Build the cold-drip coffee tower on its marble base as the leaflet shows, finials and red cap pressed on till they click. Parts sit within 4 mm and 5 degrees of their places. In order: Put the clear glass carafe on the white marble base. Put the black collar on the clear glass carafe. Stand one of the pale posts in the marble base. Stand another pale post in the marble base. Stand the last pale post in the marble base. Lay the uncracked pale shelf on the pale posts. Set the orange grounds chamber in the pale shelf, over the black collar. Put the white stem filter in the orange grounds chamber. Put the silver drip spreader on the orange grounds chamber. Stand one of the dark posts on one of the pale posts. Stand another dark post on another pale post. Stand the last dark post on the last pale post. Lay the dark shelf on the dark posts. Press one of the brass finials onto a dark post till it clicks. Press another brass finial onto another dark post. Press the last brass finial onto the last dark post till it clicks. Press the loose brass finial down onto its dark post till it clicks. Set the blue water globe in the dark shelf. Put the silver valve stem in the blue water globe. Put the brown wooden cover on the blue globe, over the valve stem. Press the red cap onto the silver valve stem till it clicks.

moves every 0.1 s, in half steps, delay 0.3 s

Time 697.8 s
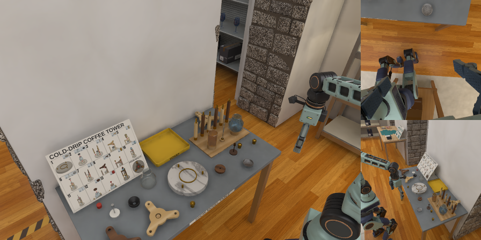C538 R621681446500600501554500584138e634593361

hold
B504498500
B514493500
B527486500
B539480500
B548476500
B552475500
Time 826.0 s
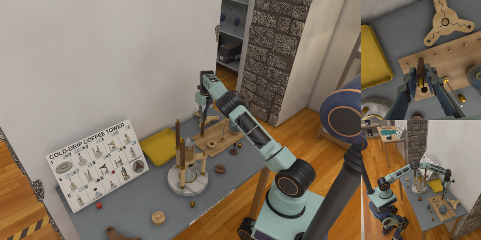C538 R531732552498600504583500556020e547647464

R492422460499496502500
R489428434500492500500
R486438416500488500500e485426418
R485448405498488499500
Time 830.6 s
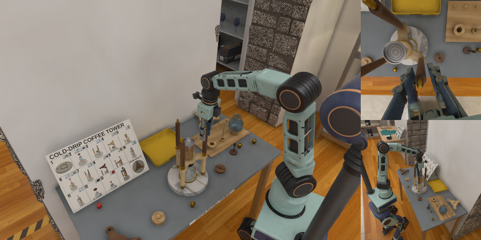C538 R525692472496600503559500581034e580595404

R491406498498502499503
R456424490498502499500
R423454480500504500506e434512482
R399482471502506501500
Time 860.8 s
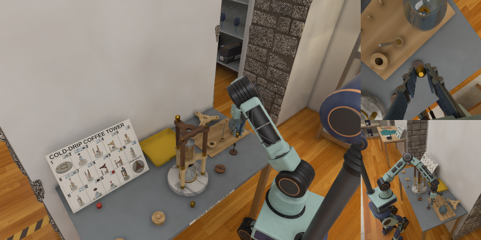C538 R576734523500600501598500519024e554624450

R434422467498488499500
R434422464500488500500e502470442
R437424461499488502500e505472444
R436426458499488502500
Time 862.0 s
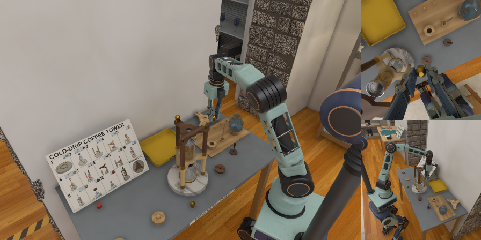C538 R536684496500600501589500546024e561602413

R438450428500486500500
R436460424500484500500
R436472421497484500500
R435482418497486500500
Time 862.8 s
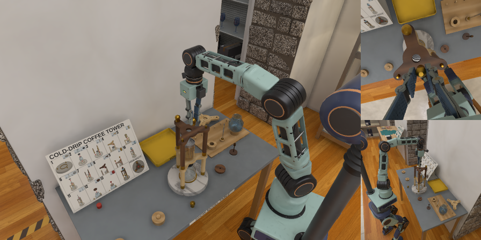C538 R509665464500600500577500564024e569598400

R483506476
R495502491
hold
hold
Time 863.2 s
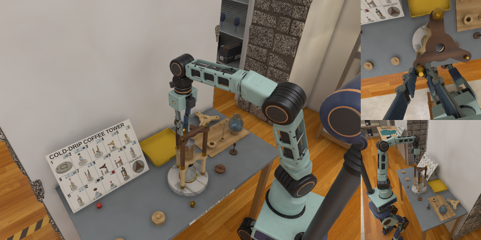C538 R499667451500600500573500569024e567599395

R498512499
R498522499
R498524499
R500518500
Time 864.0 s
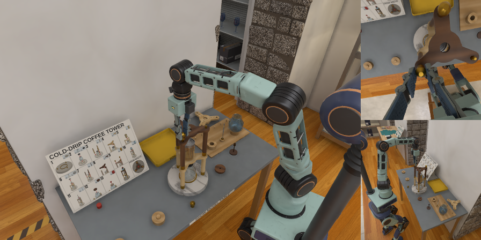C538 R499672450500600500573500569024e567599395

R500510500
hold
hold
R500512500
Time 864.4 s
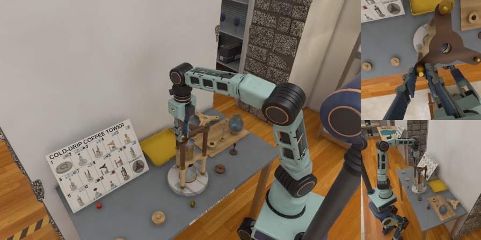C538 R499675450500600500573500569024e567599395

R500520500
R500526500
R500528500
R500526500
R500518500
R500506500
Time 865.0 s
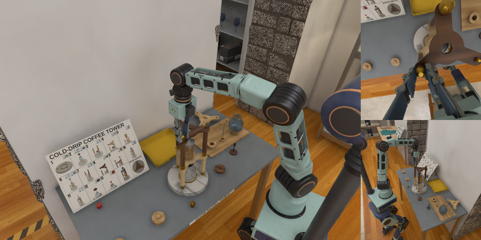C538 R499676450499600500573501569024e567599395

R500496500
R500488500
R501480498
R500484500
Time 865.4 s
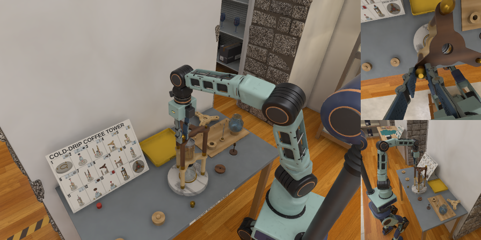C538 R499677451499600500573500569023e567599395

hold
hold
hold
hold
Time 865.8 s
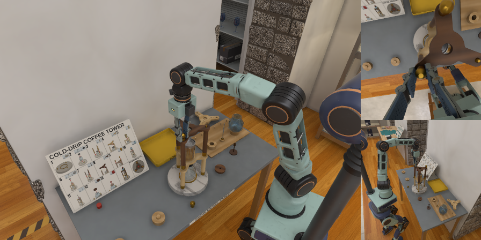C538 R499675451500600500573500569023e567599395

hold
R501506498
R500510500
R500510500
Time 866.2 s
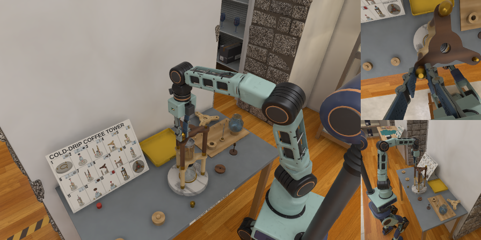C538 R499674451500600500573500569023e567599395

R500510500
hold
hold
hold
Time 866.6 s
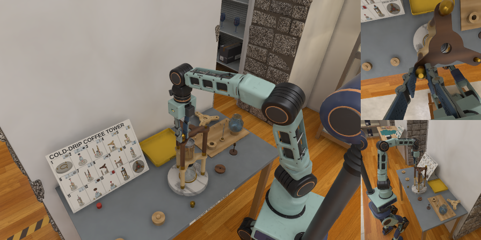C538 R499676450500600500573500569023e567599395

R500500500500500500513
hold
hold
hold
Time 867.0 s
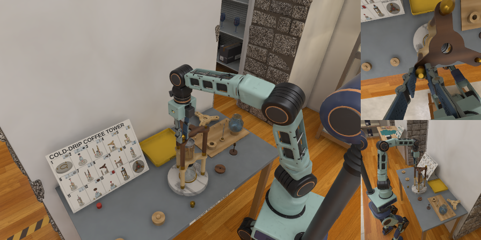C538 R499676450500600500573500569023e567599395

hold
hold
R500470500e497502497
R495440496500500500503
R473438473500496500500
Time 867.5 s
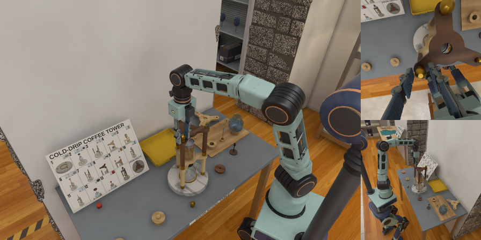C538 R499676450500600500573500569036e567599395

R451460449498494499504
R442494432500494497500
R452530429501492498504
R474564437500490500500
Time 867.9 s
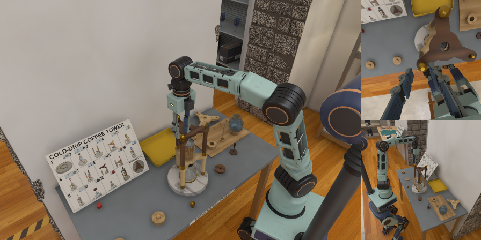C538 R497667448499600500572500570040e567599394

R498586449499490502503e513496477
R515598463499490502500
R523598469499490502503
R527598473499490502500
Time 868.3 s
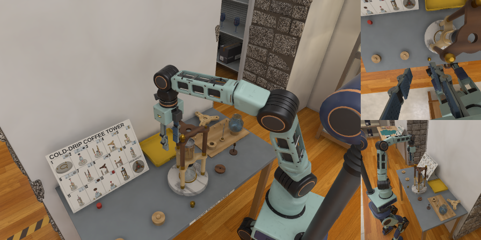C538 R487672434501600501567499574045e563601390

R530598476500492500503
R531598479500492500500
R531598481500492500503e492506488
R534598487500490500500e485508487
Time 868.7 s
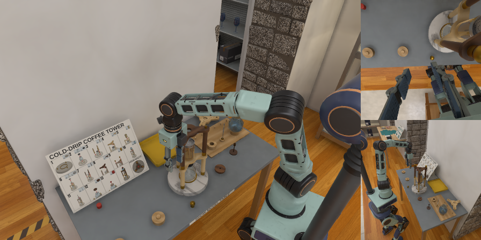C538 R491693427500600500562500579051e566600387

R535598492500490500500e478512492
R534596500499492502500e471514497
R536596506500492500500
R537592518502492501500
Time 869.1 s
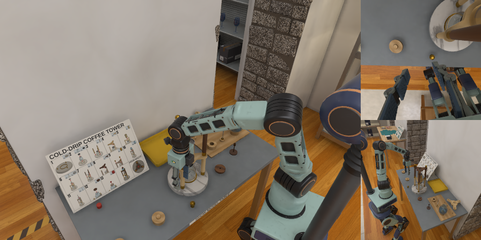C538 R498715423501600500556500583057e564601385

R537588528502494501503
R530566533499494502500
R521544531
R510522519500498500500
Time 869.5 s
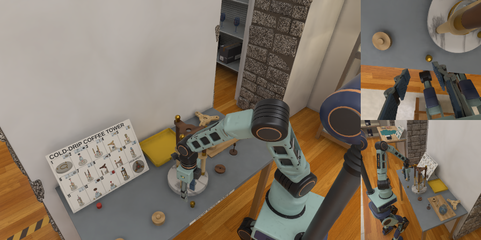C538 R506737424501600500551500586057e556605386

hold
hold
R500498500
hold
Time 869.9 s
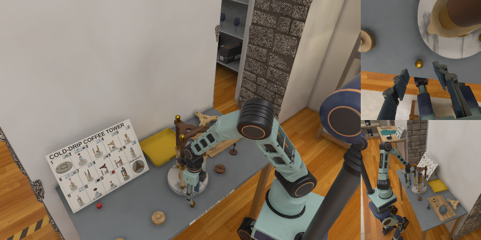C538 R511747430500600500549500587060e549609391

hold
R498516496500500500487
R496534492
R497546495
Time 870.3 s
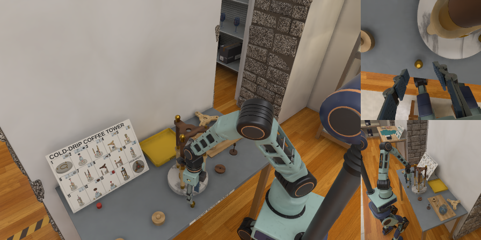C538 R511747430500600500548500587060e549609391

R498548499
R498544499
R500534497e476518507
R501518498
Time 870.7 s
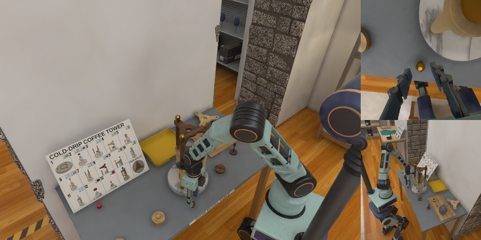C538 R510755429501600500548500588047e544612392

hold
hold
R500498500500500500467
R500500500
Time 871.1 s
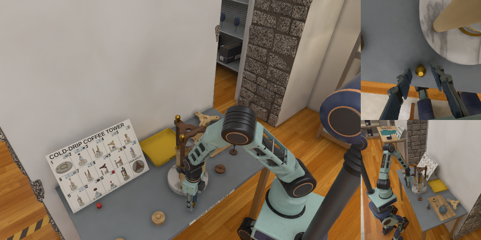C538 R510761429500600500548500587047e539616394

hold
hold
hold
hold
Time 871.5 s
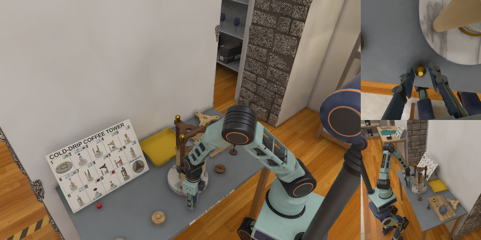C538 R510761429500600500548500587028e539616394

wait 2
R498478499
R495452496
R487428484
R479416472500502500500
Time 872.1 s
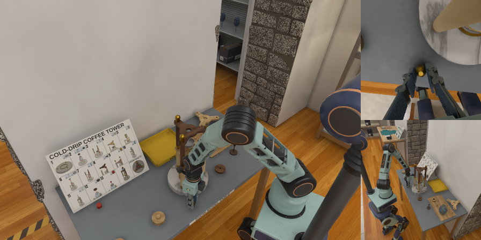C538 R510761429501600500548500587024e539616394

R471408469
R467404470e555472468
R469404485501502498500
R471398497501504498500
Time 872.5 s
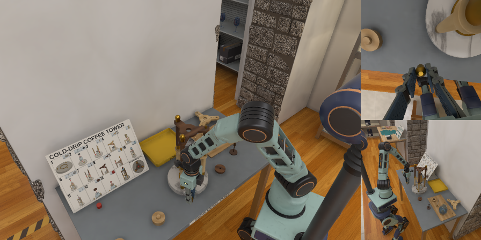C538 R507744425500600500549500587024e549609388

R474396507
R474394512498504499500
R475396518
R476396519500502500500
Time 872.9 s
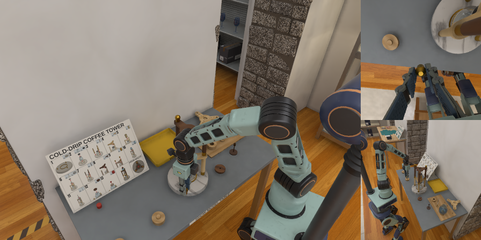C538 R501723422500600501550500586024e561603384

R478398521500504500500e515494507
R478396523e505498504
R480398525
R483396530500502500500
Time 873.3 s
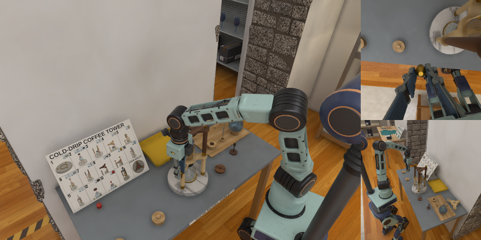C538 R495700426500600500552500585024e568599388

R492400538500504500500
R503406547501504498500
R523418560500504497500
R541436570498504499500
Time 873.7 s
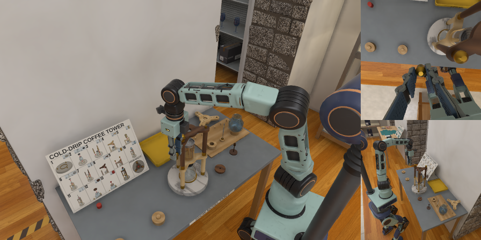C538 R492677431499600500554500584024e569598390

R557462576500504500500e518492522
R567482579500504500500e525490520
R573504575500504500500e532490521
R577518574e535490521
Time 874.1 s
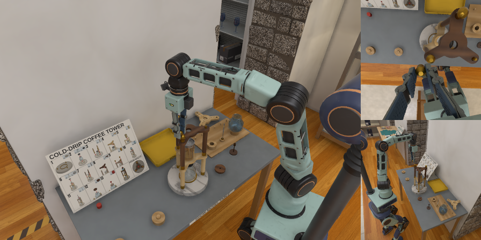C538 R498661445500600500556500583024e570598395

R576524568501502498500
R571524561
R559520551501502498500
R543514538
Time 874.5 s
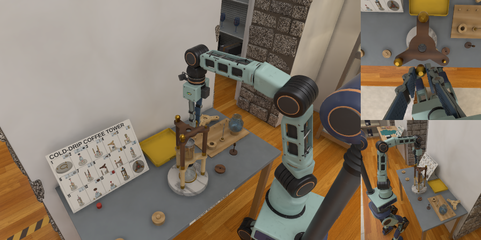C538 R514663461500600499558501581024e576596399

R522508521
hold
hold
hold
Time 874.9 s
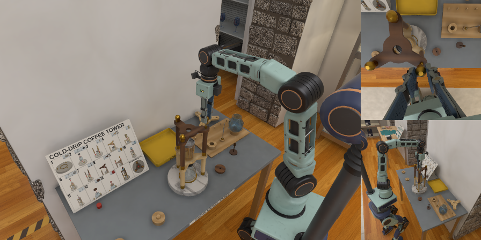C538 R526667471500600499559500581024e580595403

R498512499
R497524500
R497524500
R498518499
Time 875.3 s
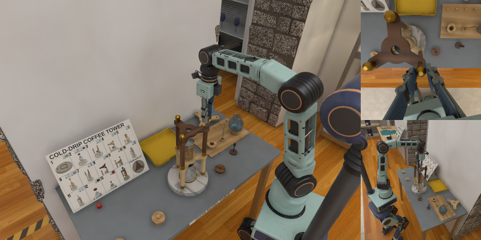C538 R526667472500600500559500581024e580595403

R501516498
R500514500
R499514502
R500514500
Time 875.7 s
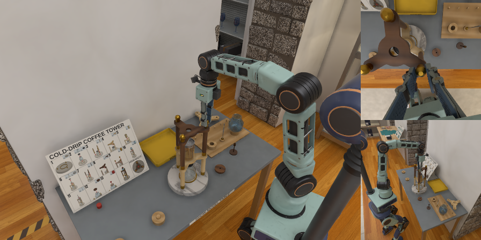C538 R525672471500600500559500581024e579595403

R501508498
hold
hold
R500512500
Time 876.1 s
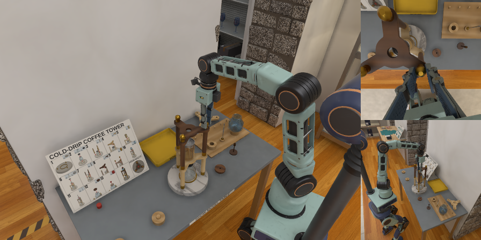C538 R526675471500600500559500581024e579595403

R500520500
R500526500
R498528499
R498524499
R500518500
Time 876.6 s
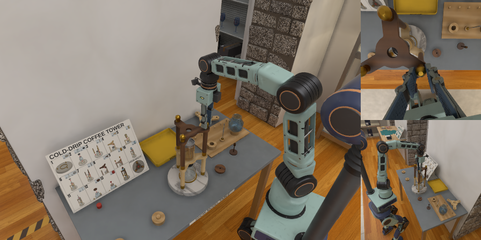C538 R526675471500600500559500581024e579595403

R500506500
R500496500
R500486500
R501480498
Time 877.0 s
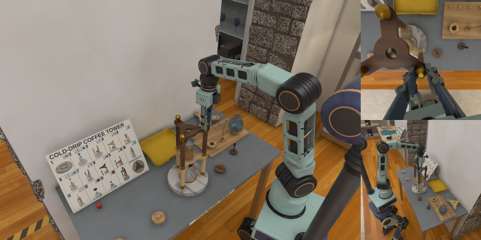C538 R526677471500600500559500581023e579595403

R500486500
hold
hold
hold
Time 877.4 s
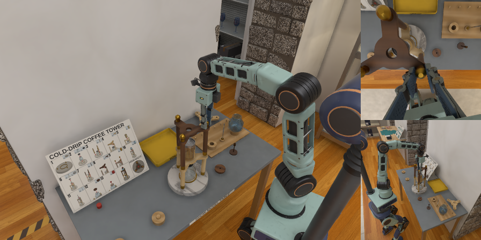C538 R525675471501600500559500581023e579595403

R501500498
R501506498
hold
hold
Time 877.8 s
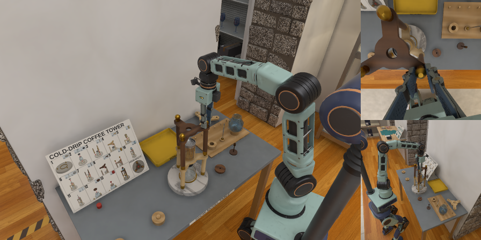C538 R525675472501600500559500581023e579595403

hold
R500498500500500500513
hold
hold
hold
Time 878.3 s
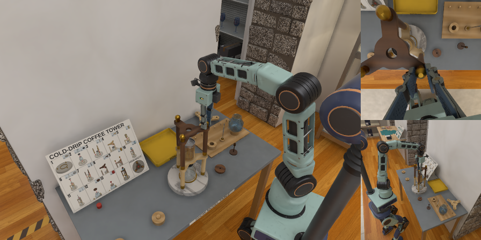C538 R525676471500600500559500581023e579595403

R500502500
hold
hold
hold
R500466500
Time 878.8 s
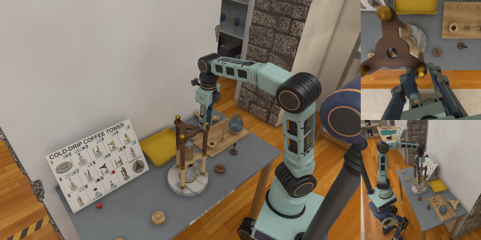C538 R525675471500600500559500581037e579595403

R495438496500502500503e505498497
R471442476500506500500e493502489
R440464453500512500503e477506484
R420486437500514500500e464510478
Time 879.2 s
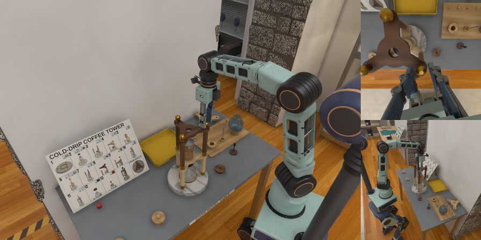C538 R525671471500600500559500580037e580595403

R414502432500516500503e456512474
R420510437500516500500
R434512448500514500500
R455522463499508502500
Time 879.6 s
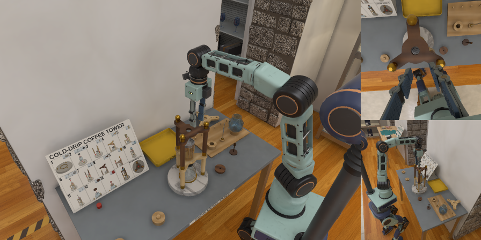C538 R512664461500600500566500575043e576596400

R477534481499504502500
R492540494
R498538499
R500524500
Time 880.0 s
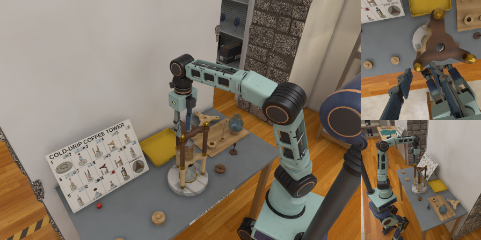C538 R500668451500600500572499569045e568599395

hold
hold
R500500500500500500469
hold
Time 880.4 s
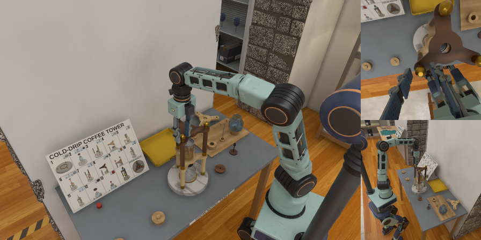C538 R499675450500600500573500569045e567599394

hold
hold
hold
hold
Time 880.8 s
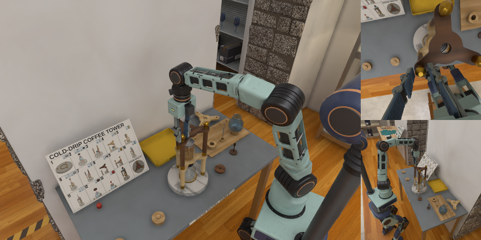C538 R499675450500600500573500569027e567599394

hold
hold
R500496500
R500492500
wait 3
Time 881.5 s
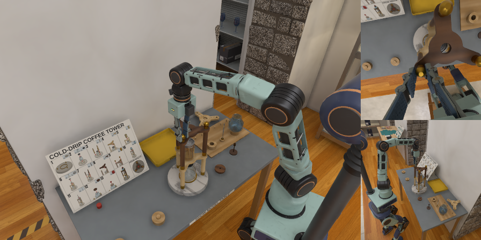C538 R499674450500600500573500569024e567599394

R500488500
R500474500
R500468500
R500470500
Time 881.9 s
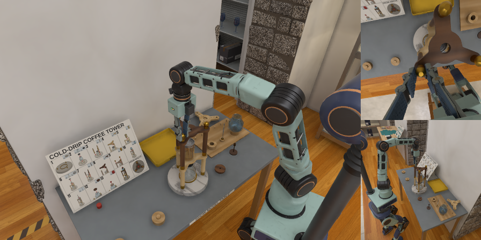C538 R499674450500600500573500569024e567599395

R500482500
hold
hold
R500512500
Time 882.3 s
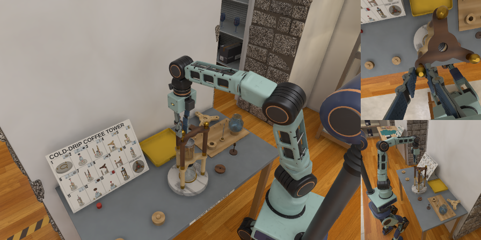C538 R499668450500600500573500569024e567599395

R501522498e495502493
R500522497
R498518499
R500514500
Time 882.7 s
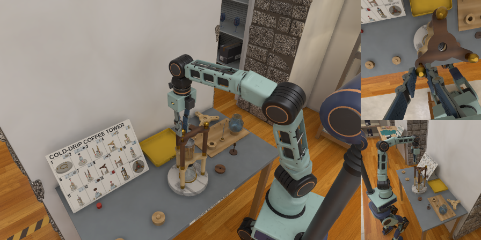C538 R499668450500600500573500569024e567599395

R500514500
R500514500
R500514500
hold
